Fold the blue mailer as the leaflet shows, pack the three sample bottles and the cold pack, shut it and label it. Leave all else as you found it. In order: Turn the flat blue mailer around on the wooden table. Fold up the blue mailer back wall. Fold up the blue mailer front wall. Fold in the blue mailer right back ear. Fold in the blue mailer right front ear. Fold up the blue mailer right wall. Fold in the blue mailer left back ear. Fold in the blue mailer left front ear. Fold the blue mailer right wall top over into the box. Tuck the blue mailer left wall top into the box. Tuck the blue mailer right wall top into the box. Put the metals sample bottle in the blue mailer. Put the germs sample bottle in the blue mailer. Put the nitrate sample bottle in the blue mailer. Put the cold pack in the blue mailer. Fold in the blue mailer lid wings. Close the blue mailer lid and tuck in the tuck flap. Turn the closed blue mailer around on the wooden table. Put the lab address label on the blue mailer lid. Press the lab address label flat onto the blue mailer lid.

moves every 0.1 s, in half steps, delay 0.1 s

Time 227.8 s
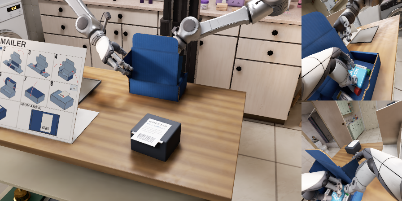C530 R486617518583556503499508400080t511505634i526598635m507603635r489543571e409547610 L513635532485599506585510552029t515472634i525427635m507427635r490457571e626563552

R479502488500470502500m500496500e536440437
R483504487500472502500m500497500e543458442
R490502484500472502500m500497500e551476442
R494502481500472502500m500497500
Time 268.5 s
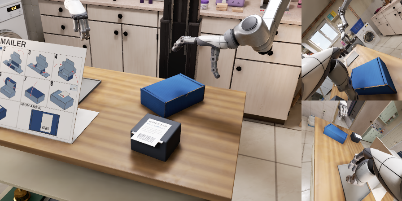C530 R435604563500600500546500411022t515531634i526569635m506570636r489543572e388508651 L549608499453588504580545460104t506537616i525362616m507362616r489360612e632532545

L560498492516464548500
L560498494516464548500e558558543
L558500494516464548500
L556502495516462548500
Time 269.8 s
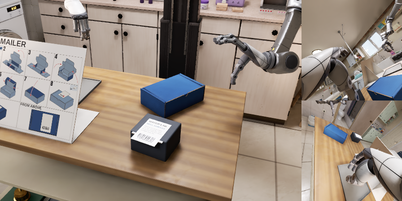C530 R435604563500600500546500411022t515531634i526569635m506570636r489543572e388508651 L568605496412545486545589507104t506537617i525362617m507362617r489361612e652554563

Lt502478514i501521515m500515513r499584487
Lt502481511m500516513r501577458
Lt502487506i500511506m500516509r501541453
Li500505502r502510472
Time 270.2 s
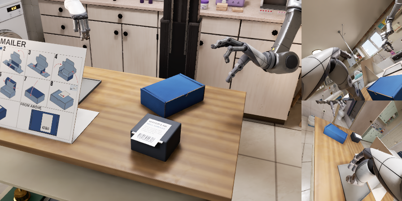C530 R435604563500600500546500411022t515531634i526569635m506570636r489543572e388508651 L568605496412545486545589507104t508514632i526383633m507379632r488453589e652554563

Li500503501r501501491
Lr501500497
B500501499
B499505497
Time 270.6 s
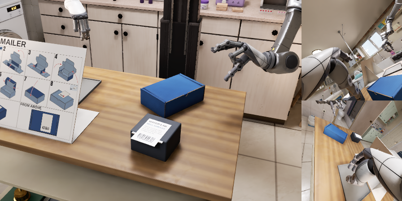C530 R435604563500600500546500411022t515531634i526569635m506570636r489543572e388508651 L568605496412545486545589507104t509510633i525390636m507387635r489456571e652554563

B497511494
B495516491
B494522488
B493527484
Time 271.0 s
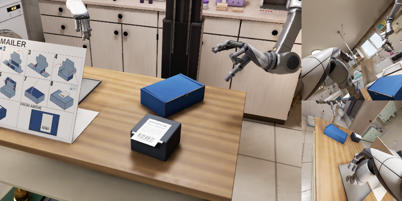C530 R438604565500600500544500410022t515531634i526569635m506570636r489543572e395508655 L570605495412545488545589506104t509510633i525390636m507387635r490456571e656553560

B491532481
B490538479
B489543476
B488547473
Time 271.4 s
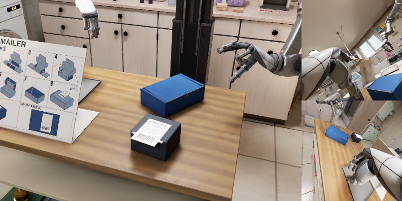C530 R447604571500600500539500408022t515531634i526569635m506570636r489543572e411508664 L575605493411545494545589503104t509510633i525390636m507387635r490456571e665553552

B487550472
B486554469
B486558467
B485561466
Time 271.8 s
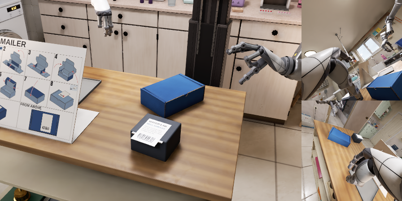C530 R462604579500600500530500405022t515531634i526569635m506570636r489543572e435508675 L582605489411545502545589499104t509510633i525390636m507387635r490456571e678554539

B484564464
B484566462
B484568461
B483569461
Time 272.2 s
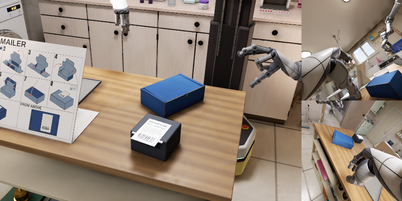C530 R482604586500600500519500402022t515531634i526569635m506570636r489543572e466508685 L591605484412545512545589494104t509510633i525390636m507387635r490456571e692554522

B483570461
B483570460
B483570460
B483570461
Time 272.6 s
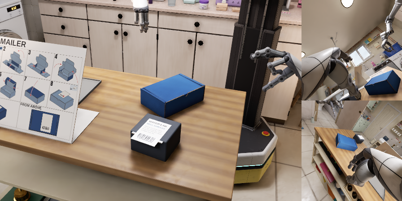C530 R504604592500600500507500400022t515531634i526569635m506570636r489543572e500508692 L599605477414545523544589488104t509510633i525390636m507387635r490456571e704554503

B483569461
B483568461
B484566463
B484563465
